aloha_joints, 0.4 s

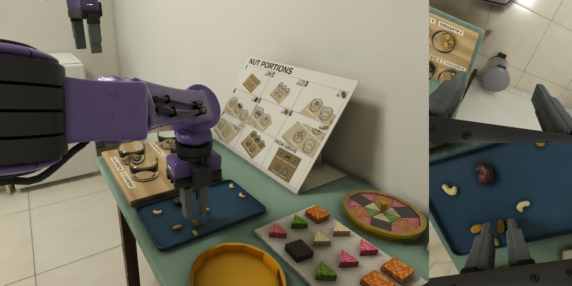R joints 125 72 42 107 70 87 -71, 464 -388 38, 0 -1 -100, 96 -27 0, 21. L joints 154 13 38 88 3 -95 65, 491 109 303, 0 0 -100, 0 100 0, 94. Torso joints 682. Base. Camera 138 -781 413, 63 66 -41, 73 -68 3
[2.695, 0.235, 0.655, 1.531, 0.050, -1.665, 1.137, 1.00, 2.182, 1.265, 0.726, 1.862, 1.218, 1.525, -1.238, 0.22, 0.682, 0.000, 0.000, 0.000]

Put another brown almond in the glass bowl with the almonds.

[2.694, 0.235, 0.655, 1.530, 0.050, -1.665, 1.137, 1.00, 2.134, 1.258, 0.720, 1.854, 1.224, 1.458, -1.207, 0.22, 0.682, 0.000, 0.000, 0.000]
